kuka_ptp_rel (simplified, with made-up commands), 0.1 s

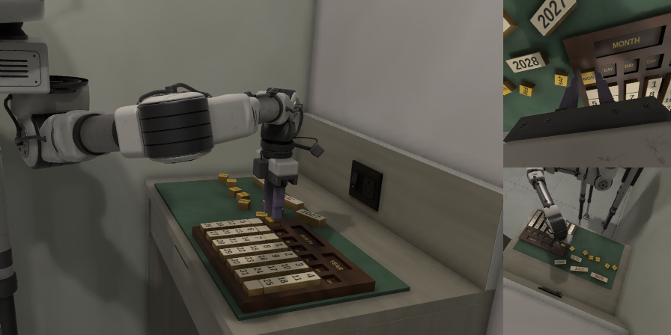R joints 69 103 -87 118 103 -86 47, 662 -70 57, 0 0 -100, 2 -100 0, 30. Torso joints 520. Camera 240 -971 437, 36 89 -28, 93 -36 5

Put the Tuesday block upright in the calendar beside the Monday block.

PTP_REL {A1 -1.76, A2 0.43, A3 0.39, A4 0.12, A5 0.55, A6 -0.09, A7 -0.56}
